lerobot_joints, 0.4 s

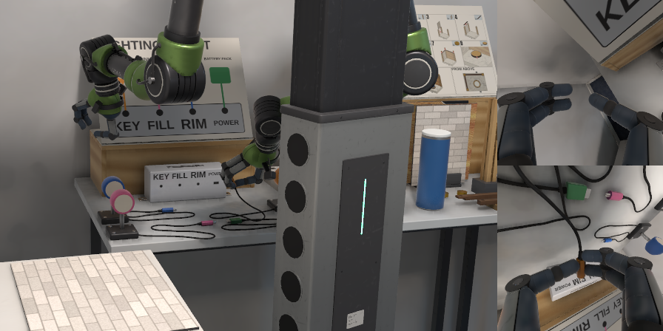R joints -50 -24 100 -36 -76 -18, 336 -51 77, 53 35 -77, -9 93 36, 4, tips 0 -10 126, 12 11 130, -12 12 130. L joints 0 8 91 15 -94 25, 611 199 188, 65 6 -76, -66 -46 -59, 21, tips 0 20 130, 12 -18 130, -12 -18 130. Torso joints 811. Base. Camera -1281 1110 644, 78 -58 -25, -59 -81 4
{"right_j1.pos": -50.3, "right_j2.pos": -24.2, "right_j3.pos": 100.1, "right_j4.pos": -35.6, "right_j5.pos": -76.0, "right_j6.pos": -18.1, "right_grip.pos": 3, "right_thumb_x.pos": 0.0, "right_thumb_y.pos": -9.6, "right_thumb_z.pos": 125.9, "right_index_x.pos": 11.5, "right_index_y.pos": 10.5, "right_index_z.pos": 129.6, "right_middle_x.pos": -11.5, "right_middle_y.pos": 11.7, "right_middle_z.pos": 130.3, "left_j1.pos": -0.2, "left_j2.pos": 7.7, "left_j3.pos": 91.0, "left_j4.pos": 14.8, "left_j5.pos": -94.1, "left_j6.pos": 25.2, "left_grip.pos": 17, "left_thumb_x.pos": 0.0, "left_thumb_y.pos": 20.2, "left_thumb_z.pos": 129.7, "left_index_x.pos": 11.5, "left_index_y.pos": -18.4, "left_index_z.pos": 130.2, "left_middle_x.pos": -11.5, "left_middle_y.pos": -18.4, "left_middle_z.pos": 130.2, "t1.pos": 810.7, "forward.pos": 0.0, "left.pos": 0.0, "turn_left.pos": 0.0}

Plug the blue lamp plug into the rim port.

{"right_j1.pos": -50.6, "right_j2.pos": -34.5, "right_j3.pos": 106.1, "right_j4.pos": -27.1, "right_j5.pos": -62.9, "right_j6.pos": 5.8, "right_grip.pos": 0, "right_thumb_x.pos": 0.0, "right_thumb_y.pos": 5.0, "right_thumb_z.pos": 115.7, "right_index_x.pos": 11.5, "right_index_y.pos": -2.8, "right_index_z.pos": 121.8, "right_middle_x.pos": -11.5, "right_middle_y.pos": -2.5, "right_middle_z.pos": 121.9, "left_j1.pos": -9.9, "left_j2.pos": 15.8, "left_j3.pos": 83.1, "left_j4.pos": -7.3, "left_j5.pos": -106.6, "left_j6.pos": 2.4, "left_grip.pos": 17, "left_thumb_x.pos": 0.0, "left_thumb_y.pos": 19.8, "left_thumb_z.pos": 129.0, "left_index_x.pos": 11.5, "left_index_y.pos": -19.3, "left_index_z.pos": 130.3, "left_middle_x.pos": -11.5, "left_middle_y.pos": -19.3, "left_middle_z.pos": 130.3, "t1.pos": 810.7, "forward.pos": 0.0, "left.pos": 0.0, "turn_left.pos": 0.0}
